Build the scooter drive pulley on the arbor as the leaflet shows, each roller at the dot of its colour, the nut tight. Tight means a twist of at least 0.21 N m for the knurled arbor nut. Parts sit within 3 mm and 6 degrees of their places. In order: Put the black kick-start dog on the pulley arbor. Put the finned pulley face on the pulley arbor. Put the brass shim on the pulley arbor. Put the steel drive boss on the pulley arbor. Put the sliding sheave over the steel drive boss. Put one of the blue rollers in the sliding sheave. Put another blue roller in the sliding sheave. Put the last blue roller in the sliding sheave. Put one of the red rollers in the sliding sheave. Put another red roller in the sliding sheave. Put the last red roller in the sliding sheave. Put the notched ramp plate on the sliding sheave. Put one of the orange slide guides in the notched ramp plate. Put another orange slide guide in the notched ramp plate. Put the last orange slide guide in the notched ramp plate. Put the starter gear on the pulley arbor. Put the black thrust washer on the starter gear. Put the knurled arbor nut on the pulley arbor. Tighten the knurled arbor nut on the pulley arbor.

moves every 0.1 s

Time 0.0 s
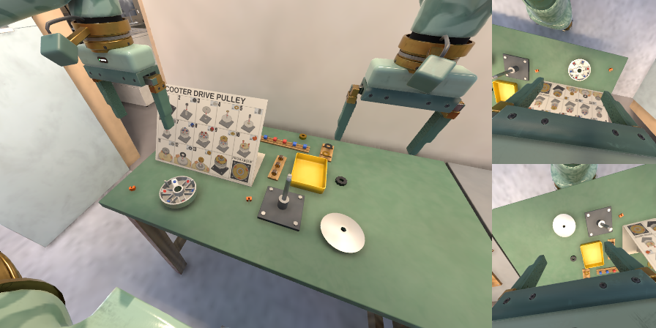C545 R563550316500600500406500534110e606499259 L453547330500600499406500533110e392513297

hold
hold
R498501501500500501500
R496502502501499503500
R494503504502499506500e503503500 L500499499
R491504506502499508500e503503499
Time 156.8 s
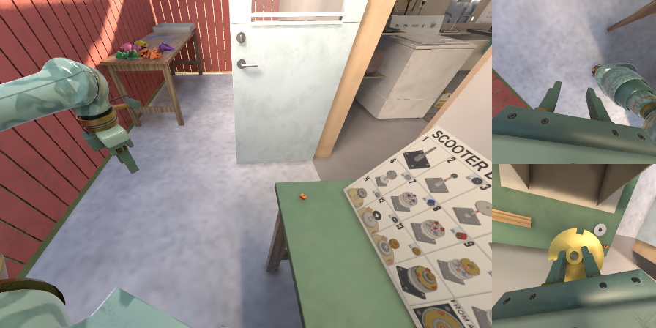C545 R664571309499600510446491584029e632525239 L424586336500600500577500436048e377537282

R482453504499455489500e496478498
R472449502499455491500e497479495
R462449500500455494500e498481492
R452457497499454496500e499485492
R445469494496454495500e498486493
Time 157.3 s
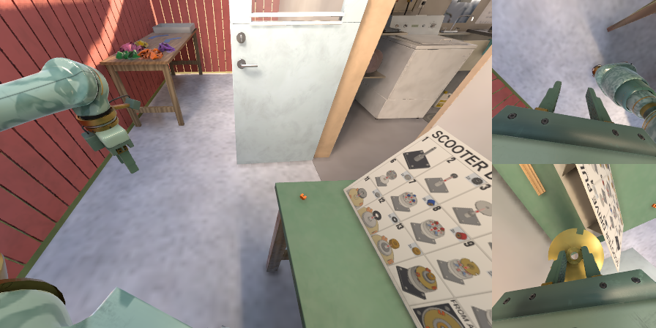C545 R645546309504599511401503513029e631515236 L424586336500600500577500436048e377537282

R440484491493454493500
R437497489491455492500
R436508488490456491500
R436515487490456490500
R436519487490457489500
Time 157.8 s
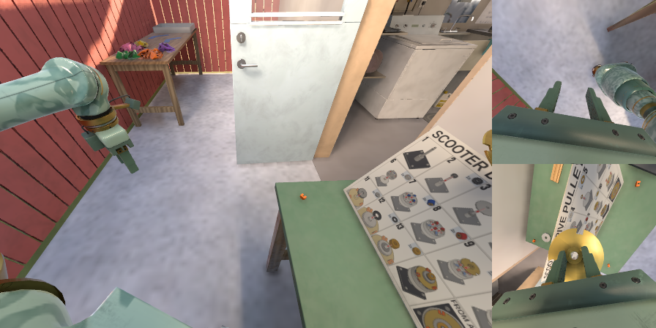C545 R612548303517598503426515434029e630511236 L424586336500600500577500436048e377537282

R436520486489458488500
R436520487489458488500
R437521488489458489500
R439521488490459489500
R442519489491462490500
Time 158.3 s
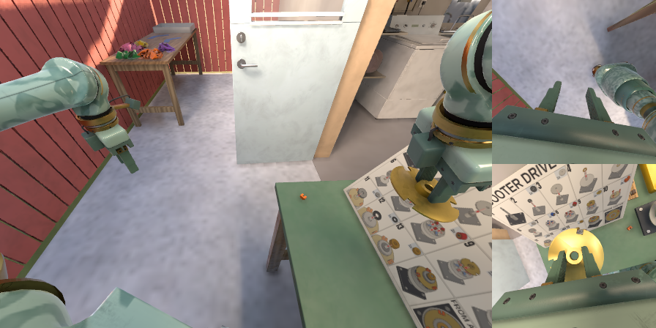C545 R579560296538592506498507400029e620509251 L424586336500600500577500436048e377537282

R456513492493472493500
R471509494495481496500
R487504496497491498500
R496502498
R499500499
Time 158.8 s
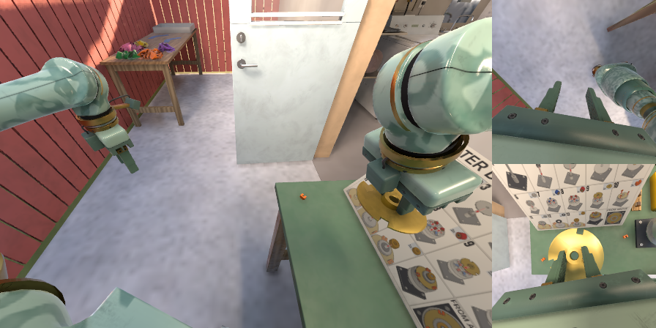C545 R568563294541591509522500402029e611509261 L424586336500600500577500436048e377537282

hold
hold
B500500496
B500500488
B499501480
B499501472
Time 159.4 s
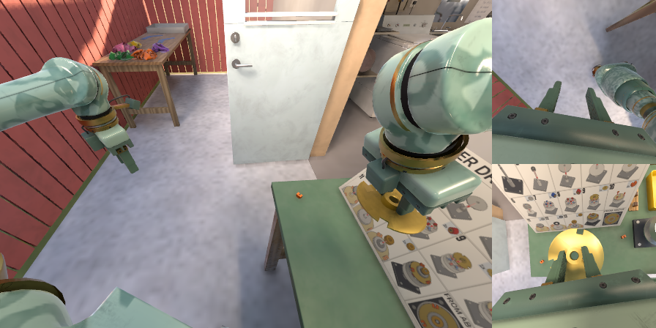C545 R568563294541591509522500402029e611509260 L424586336500600500577500436048e377537281

B498500464
B498501456
B498501450
B497501443
B497501437
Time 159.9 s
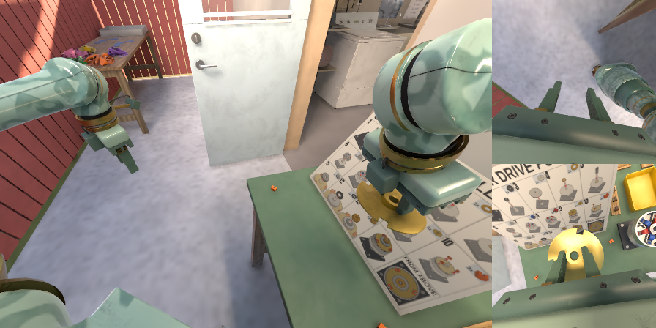C545 R568563294541591509522500402029e612509260 L424586336500600500577500436048e377537281

B497502432
B497502427
B497501425
B496501422
B496502420
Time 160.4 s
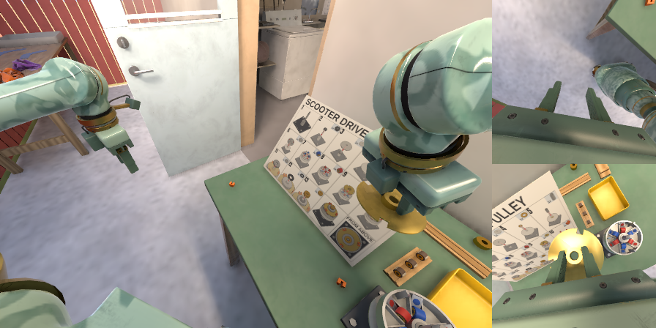C545 R568563294541591509522500402029e612509260 L424586336500600500577500436048e377537281

B497502419
B497502419
B496502419
B496502420
B497501423
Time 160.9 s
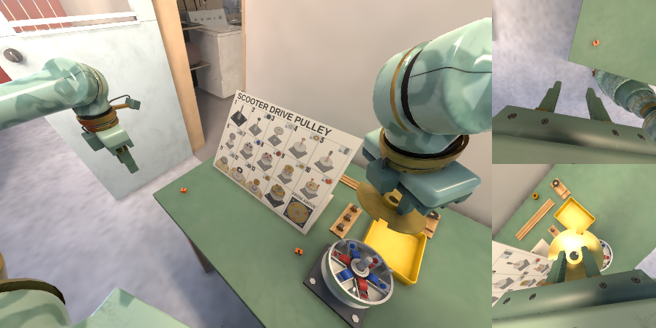C545 R568563294541591509522500402029e611509261 L424586336500600500577500436048e377537282

B497501426
B497502431
B497502435
B497501442
B498501448
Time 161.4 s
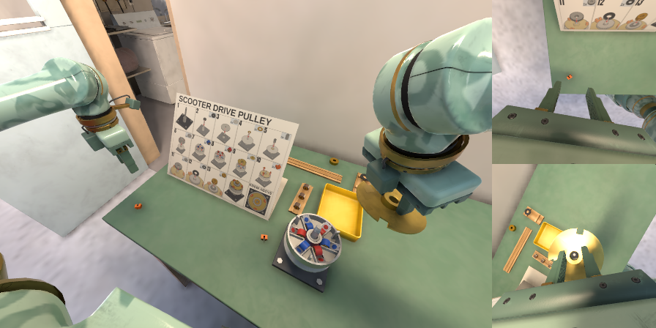C545 R568563294541591509522500402029e612509261 L424586336500600500577500436048e377537282

B498501455
B498500462
B499500470
B499501478
B499501486
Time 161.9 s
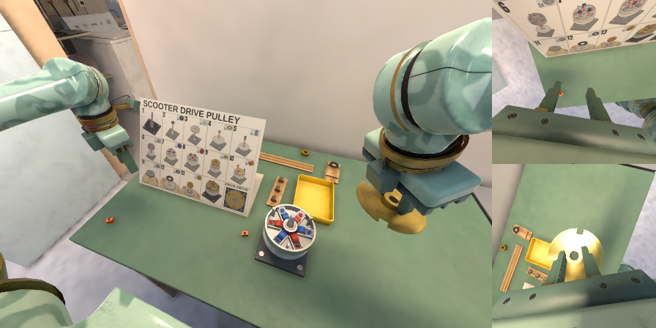C545 R568563294541591509522500402029e611509261 L424586336500600500577500436048e377537282

hold
hold
hold
R493502501500498500500
R484506503501494499500
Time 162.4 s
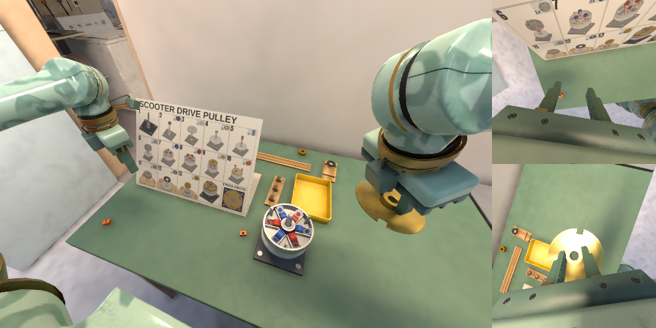C545 R567564295541591510523500403029e611509261 L424586336500600500577500436048e377537282

R471512507501489498500
R459518511501486498500
R450522513502483497500e462521533 Le500500500
R447523513502481497500e459526532
R449523511502482498500e458528527
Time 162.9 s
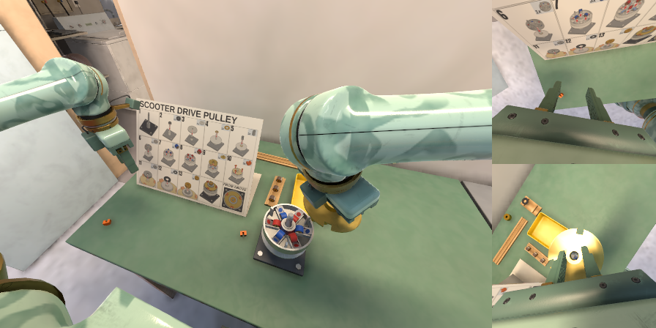C545 R545574300542588523548500412029e593518276 L424586336500600500577500436048e377537282

R455523510502484498500
R471519507501489499500
R486514503501495500500
R495507500
R499502499500499500500
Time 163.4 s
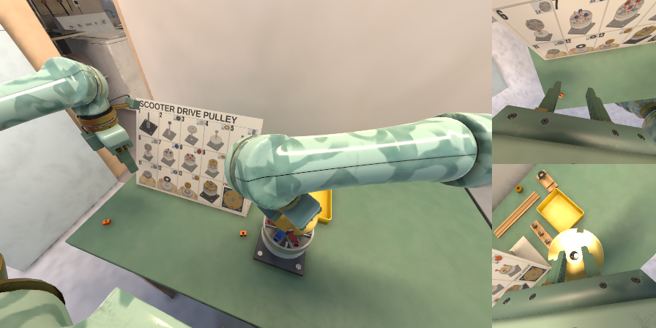C545 R531583304539586531562500422029e581528282 L424586336500600500577500436048e377537282

hold
R500499500
hold
hold
R500503498
R500506498
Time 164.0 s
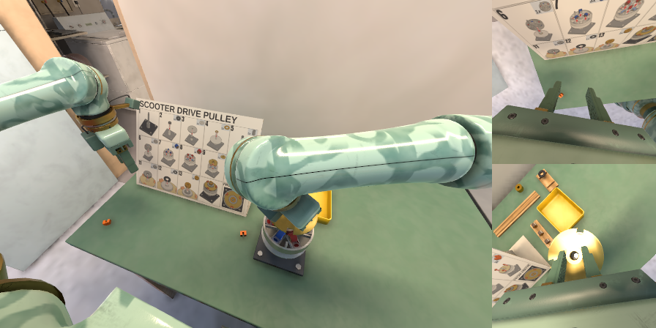C545 R532584304539586531563500422029e581528283 L424586336500600500577500436048e377537282

R501505498
R501504499
R500504500
R499506500
R499509499
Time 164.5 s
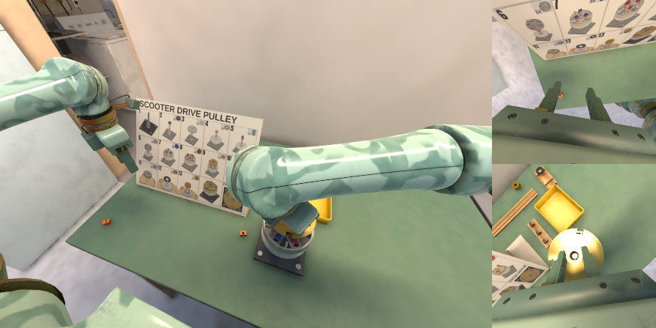C545 R532588303539586531563500422029e581531283 L424586336500600500577500436048e377537282

R500511499
R500513499
R500515499e501518500
R500513499e501517500
R500509500e501511500
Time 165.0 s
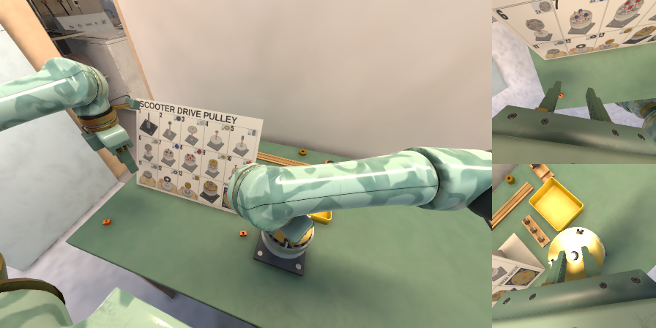C545 R532596303539586531563500422029e582539283 L424586336500600500577500436048e377537282

R500505500e501505500
R500501499e500501500
Re500500500
hold
hold
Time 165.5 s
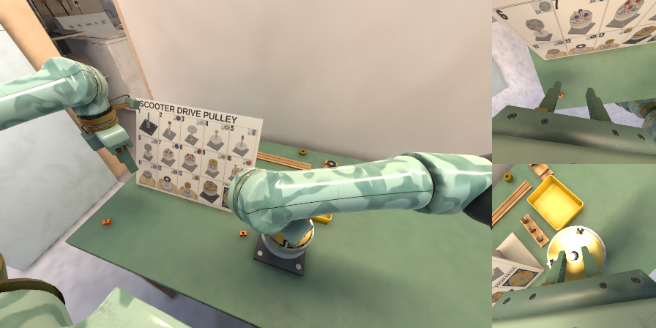C545 R532597303539586531563500422029e582540283 L424586336500600500577500436048e377537281

R500500500 L495505495500494500485
R500501500500500500517 L488511490500486500500
L479521483500475500500
R500499499 L470530477500465500500
R500491499 L465535472500460499500
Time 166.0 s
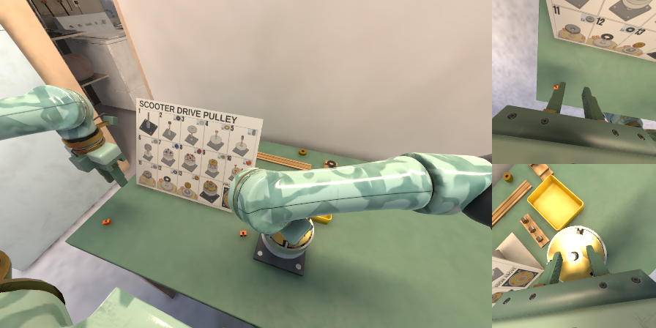C545 R532597303539586531563500422046e582541283 L414597328500600500597500475033e373531271

R501480499 L464536471500459499500
R505469497500501500500 L466538473500460500500
R512463495500503500500 L471538478501466500500e498493484
R527471489500508501500 L481532486501478500500
R543483482500512501500 L492522493500490500500
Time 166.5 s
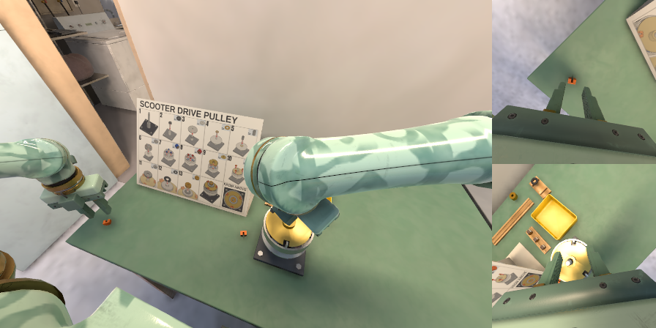C545 R540582300540587529556501417046e587525281 L399617316500600500594500533033e372524261

R556494477499515501500e546486476 L499511497
R562499475499517501500e551494470
R564500473499518501500e552496463
R563500472499518501500e550498457
R562500473499518501500e548500451 L500500500
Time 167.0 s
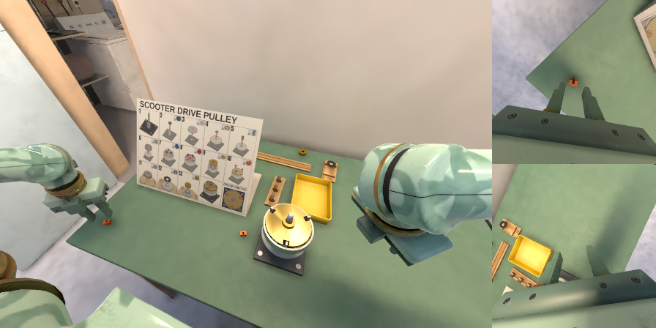C545 R573581286544588515528502404046e615522263 L399619316500600500594500534033e372525261

R563501473499518501500e546504444
R563500473499518501500e541508439
R562500473499518500500e534509437
R562500473499518500500e527513435
R563500473499518500500
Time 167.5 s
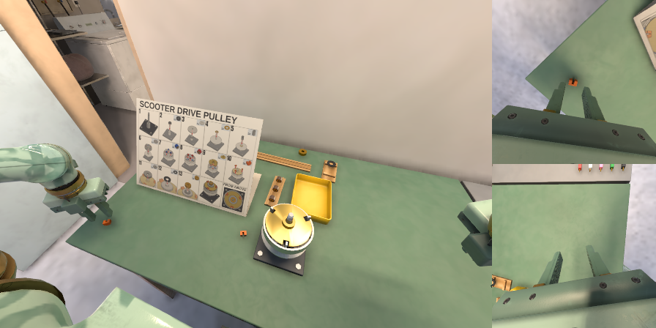C545 R607581272544590499495501400046e636527229 L399619316500600500594500534033e372525261

R563500473499517500500
R562500473499517500500
R558502475500517500500
R552505477500515501500
R534509485499510500500
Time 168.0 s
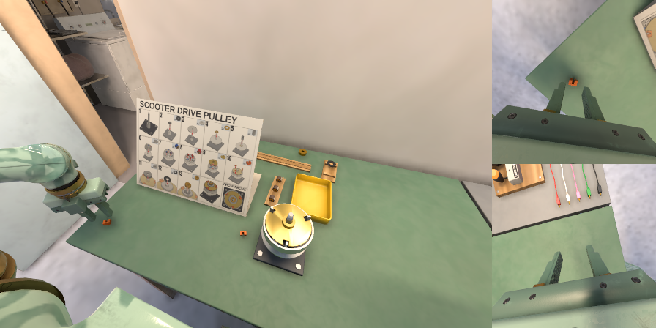C545 R636583260539591487467500406046e639534200 L399619316500600500594500534033e372525262

R518512492499505499500
R507509497
hold
hold
hold
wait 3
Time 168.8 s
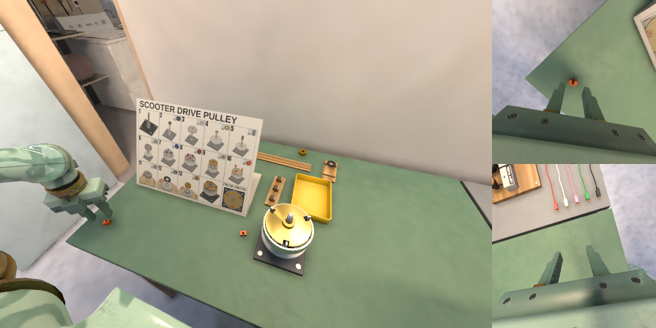C545 R639586258539591485464500407046e639535198 L399619316500600500594500534033e372525262

hold
L501500500
hold
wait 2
L499505499
L498512499
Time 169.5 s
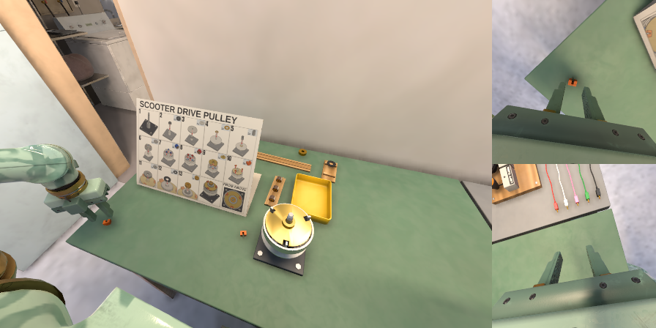C545 R639586258539591485464500407046e639535198 L399620316500600500594500534033e372525262

L498516499
L499516499500501500500
L499511499
L500505499
L500501500501500500500
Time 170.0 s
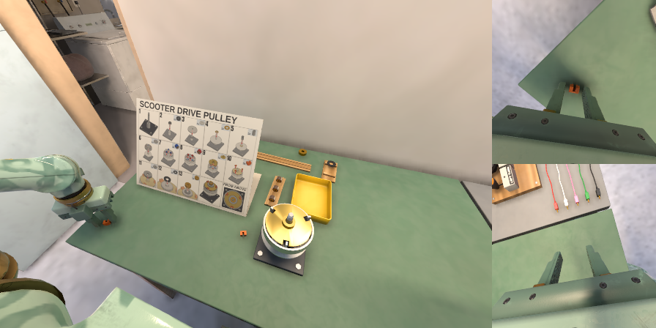C545 R639586258539591485464500407046e639535198 L398626316500600500594500533033e372527265

L500500500
hold
L500500499500500500467
hold
hold
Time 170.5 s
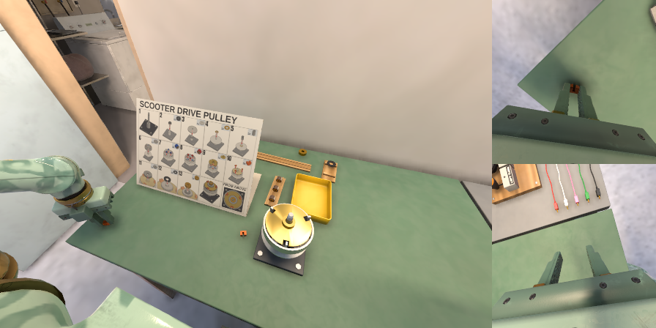C545 R639586258539591485464500407046e639535198 L398627316500600500594500533017e372527265

hold
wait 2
L500490500
L502479500
L512465499500499500500
L525456498500497500500
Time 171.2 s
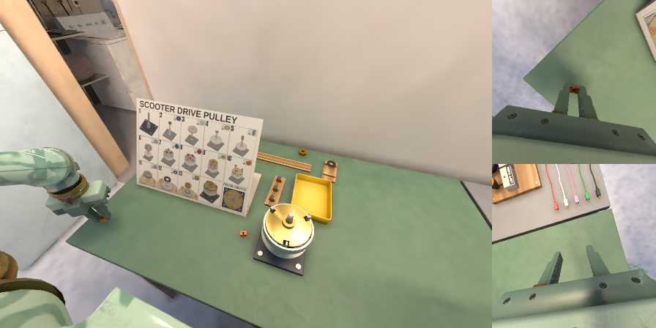C545 R639586258540591485464500407046e639535198 L401618316500600501594500534017e372524261

L542461498499495500500e500500502
L556473497499494500500
L564480497500494500500
L565484497500493499500
L566485496499493499500
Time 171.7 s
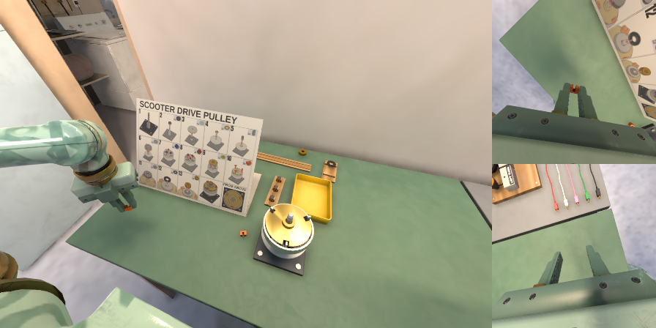C545 R639586258540591485464500407046e639535198 L430603315499600501590500544017e374530272

L567485496500493499500
L567485497500493499500e537550560
L568485497500493499500e549539563
L567484497500493500500
L567484496500493500500
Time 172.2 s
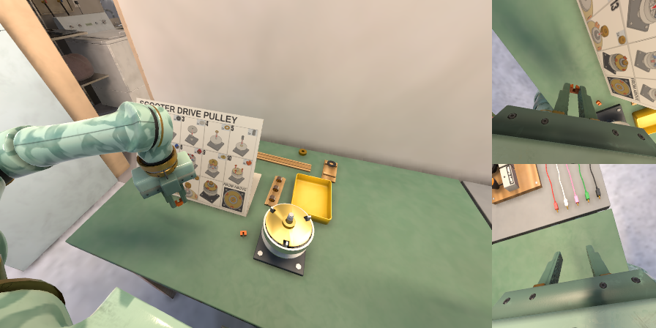C545 R639586258540591485464500407046e639535198 L466594313500600500583500555017e395551304

L566484496500493499500
L566484496500493499500
L566484496500493499500
L565484496500493499500e568487521
L562486495500493498500e563490512
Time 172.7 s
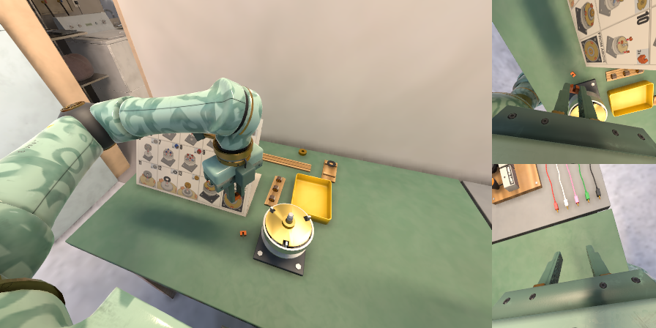C545 R639586258540591485464500407046e639535198 L501586312498600500575501566017e432546325

L557490496500494498500e556492506
L541505497500496498500
L525520498500497499500
L511524500
L503522500
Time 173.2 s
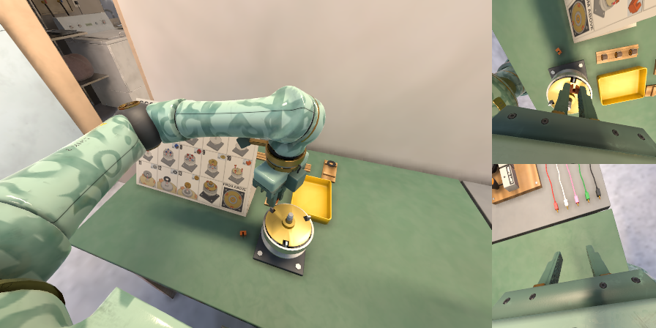C545 R639586258539591485464500407046e639535198 L521590311499600501571500571017e452548326

L500514500
hold
hold
hold
L498502499
L497503499
